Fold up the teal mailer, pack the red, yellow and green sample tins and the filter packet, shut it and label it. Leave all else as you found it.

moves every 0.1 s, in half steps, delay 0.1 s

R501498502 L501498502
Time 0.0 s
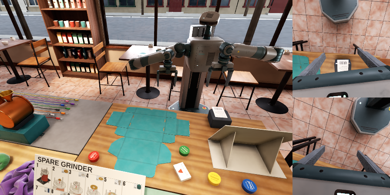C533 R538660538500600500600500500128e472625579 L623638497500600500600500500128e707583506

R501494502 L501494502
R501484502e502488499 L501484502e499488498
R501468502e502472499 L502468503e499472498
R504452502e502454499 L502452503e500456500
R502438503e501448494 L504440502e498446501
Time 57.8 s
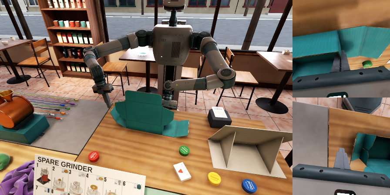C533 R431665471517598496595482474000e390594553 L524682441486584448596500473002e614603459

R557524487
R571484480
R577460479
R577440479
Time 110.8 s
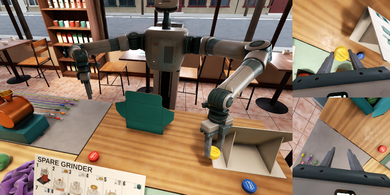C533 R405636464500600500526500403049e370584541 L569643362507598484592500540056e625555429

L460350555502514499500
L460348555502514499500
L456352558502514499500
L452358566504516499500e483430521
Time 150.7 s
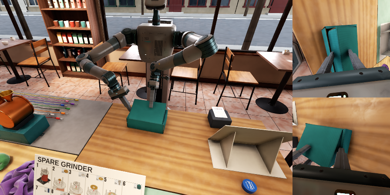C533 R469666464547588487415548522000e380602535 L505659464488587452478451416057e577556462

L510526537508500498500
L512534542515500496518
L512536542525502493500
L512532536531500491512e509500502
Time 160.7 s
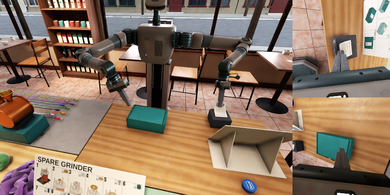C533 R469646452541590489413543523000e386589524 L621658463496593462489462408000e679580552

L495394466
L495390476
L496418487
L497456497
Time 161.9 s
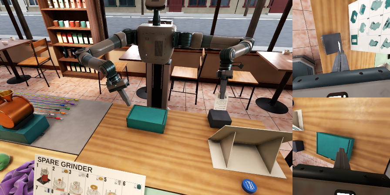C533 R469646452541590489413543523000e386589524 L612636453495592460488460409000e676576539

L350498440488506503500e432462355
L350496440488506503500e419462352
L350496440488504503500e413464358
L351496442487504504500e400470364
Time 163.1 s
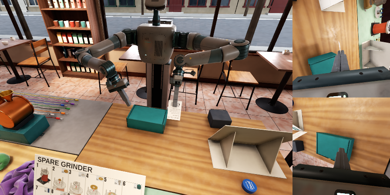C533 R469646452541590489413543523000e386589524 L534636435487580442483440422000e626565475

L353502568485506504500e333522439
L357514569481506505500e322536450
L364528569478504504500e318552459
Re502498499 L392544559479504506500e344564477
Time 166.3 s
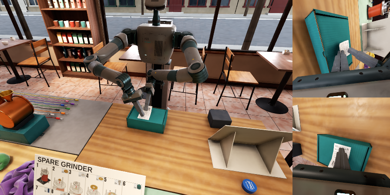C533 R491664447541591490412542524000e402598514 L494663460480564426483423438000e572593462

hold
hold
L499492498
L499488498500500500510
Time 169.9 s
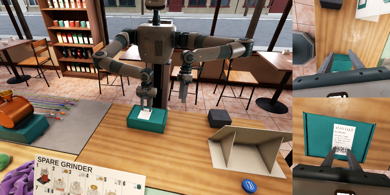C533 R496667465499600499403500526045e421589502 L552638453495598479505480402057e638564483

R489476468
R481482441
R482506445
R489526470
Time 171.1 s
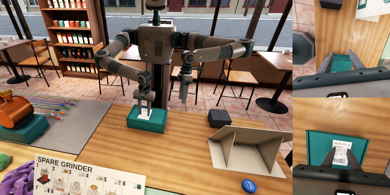C533 R492664449499600500403499526044e425587501 L552639453495598480506480402057e639564483

R496526493
hold
hold
hold
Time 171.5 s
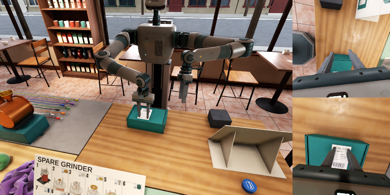C533 R491666447500600499403500526044e426588500 L552638453495598479505480402057e638564483

hold
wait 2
L496500501
hold
hold
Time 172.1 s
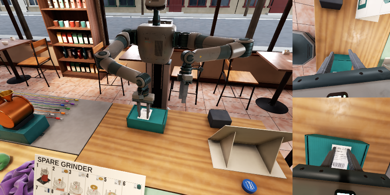C533 R491666447499600499403500526044e426588500 L552639453495598480506480402057e638565483

L498498501
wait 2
R499492502
R493472506
R469450529499500498500
R439434558498500494500
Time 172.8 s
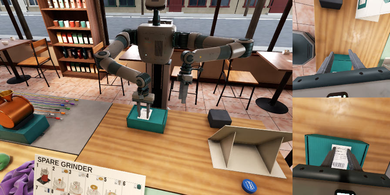C533 R491665446499600500403499526044e426587500 L552639452495598480506480402057e638565483

R416430579497500490500
R410428585499500488505
R410430585499500490500e378468567
R409430584499500490505e384466574
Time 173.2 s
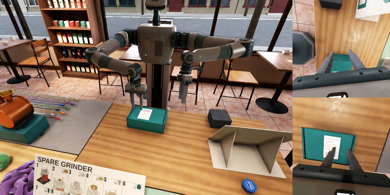C533 R479654457504600498404504526048e407582508 L552639453495598480505480402057e638564483

R412430585499500490500e388468581
R412434585499500490507e395470585 L501498502
R423442573500500492500
R438452559500500494500
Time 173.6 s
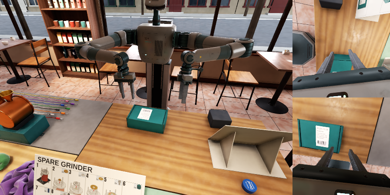C533 R464642471510599496404510526060e387576522 L552639453495598480506480402057e638565483

R463470537
R483484519
hold
hold
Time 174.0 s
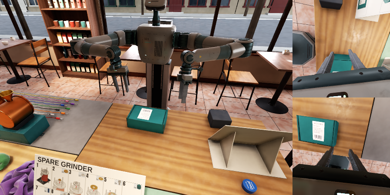C533 R456636479513599496404513526060e378573531 L552639453495598480506480402057e638565483

hold
hold
hold
hold
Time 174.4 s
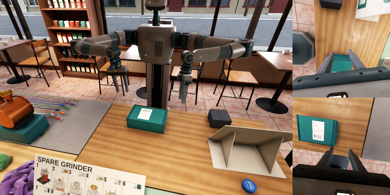C533 R456636479512599496404513526060e378573531 L552639453495598480505480402057e638565483

hold
hold
hold
hold
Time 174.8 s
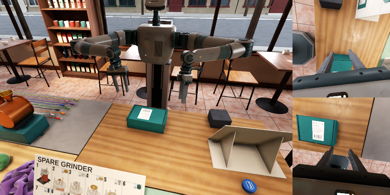C533 R456636479512599496404513526060e378573531 L552639453495598480505480402057e638565483

hold
hold
hold
hold
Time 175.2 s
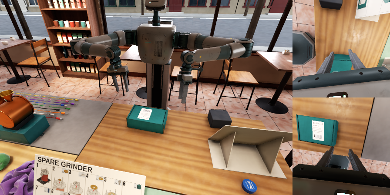C533 R456636479512599496404513526060e378573531 L552639453495598480506480402057e638565483

done
